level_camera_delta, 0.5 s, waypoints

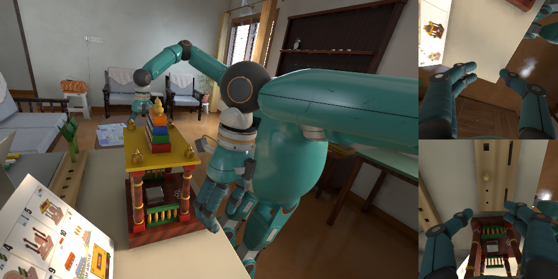R -261 339 827, 1 100 1, 92 -1 39, 54, tips 0 -36 145, 12 35 147, -12 35 147. L 56 266 283, 0 100 0, 72 0 69, 40, tips 0 29 145, 12 -28 146, -12 -28 146. Base. Camera 539, 5 38 92, 99 -12 0

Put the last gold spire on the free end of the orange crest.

R477599549500505501501t500500500i500500500m500500500 L500500500500500500499t500500500i500500500m500500500 B500500500
